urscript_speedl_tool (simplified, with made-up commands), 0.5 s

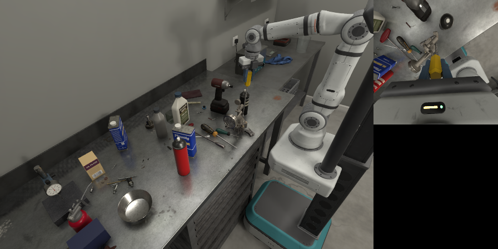R 272 540 984, -4 100 2, 96 3 26, 25. Base. Camera 853, -6 64 77, 100 10 0

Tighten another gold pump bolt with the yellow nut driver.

speedl(in_tool([-0.003, 0.002, 0.002, 0.00, 0.00, 0.00]), a=5)
rq_move(220)
set_base([0.000, 0.000, 0.000])
